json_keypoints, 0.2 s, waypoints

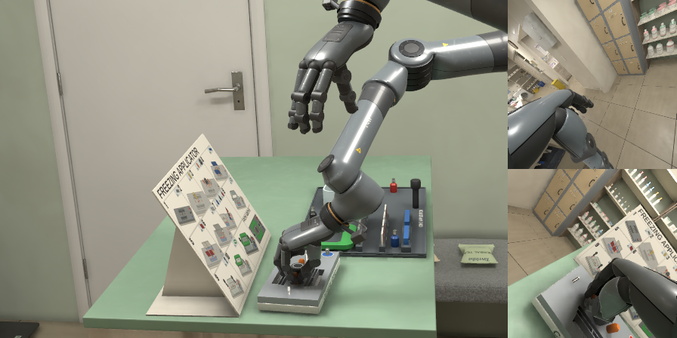R 649 14 52, 15 -18 -97, 99 -3 16, 0, tips 17 38 122, 24 51 123, 6 57 124, -14 43 57. L 598 337 464, 0 0 -100, -71 -71 0, 96, tips 17 13 122, 29 -106 123, 6 -107 125, -18 -107 121. Camera 682 1517 748, 2 -96 -29, -100 0 -7
{"right": {"points": [630.8, 36.0, 168.7, 639.6, 14.1, 50.6, 659.3, 13.6, 53.9], "thumb": [17.0, 37.8, 122.2], "index": [23.9, 51.1, 123.1], "middle": [5.6, 57.1, 123.8], "ring": [-13.5, 42.9, 57.0]}, "left": {"points": [597.4, 337.1, 583.7, 556.6, 296.0, 463.6, 638.9, 377.8, 463.7], "thumb": [16.9, 12.6, 122.0], "index": [29.1, -106.0, 123.5], "middle": [5.6, -106.9, 124.6], "ring": [-18.0, -107.0, 121.0]}}

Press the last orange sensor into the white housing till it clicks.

{"right": {"points": [632.1, 33.3, 168.7, 639.3, 11.3, 50.5, 659.1, 10.8, 53.5], "thumb": [19.9, 59.7, 113.1], "index": [22.9, 40.6, 118.2], "middle": [5.6, 44.1, 118.0], "ring": [-13.4, 42.4, 56.4]}, "left": {"points": [601.9, 336.7, 582.4, 560.7, 295.7, 462.4, 643.0, 377.4, 462.3]}}
